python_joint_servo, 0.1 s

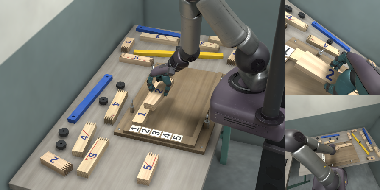R joints -39 38 -42 141 -32 -36 43, 404 15 106, 1 -1 -100, 100 3 1, 36, tips 15 20 124, 24 71 125, 6 71 125, -10 42 56, -22 42 51. Torso joints 787. Base. Camera -267 1314 1148, 40 -70 -59, -87 -49 -2
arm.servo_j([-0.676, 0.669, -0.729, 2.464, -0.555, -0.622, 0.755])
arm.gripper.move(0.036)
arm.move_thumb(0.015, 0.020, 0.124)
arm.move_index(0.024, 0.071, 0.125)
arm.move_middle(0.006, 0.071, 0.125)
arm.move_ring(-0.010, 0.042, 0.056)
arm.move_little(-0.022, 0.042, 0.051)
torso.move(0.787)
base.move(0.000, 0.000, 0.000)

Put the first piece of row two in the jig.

arm.servo_j([-0.666, 0.861, -0.654, 2.494, -0.475, -0.855, 0.663])
arm.gripper.move(0.021)
arm.move_thumb(0.019, 0.060, 0.109)
arm.move_index(0.022, 0.050, 0.119)
arm.move_middle(0.005, 0.051, 0.117)
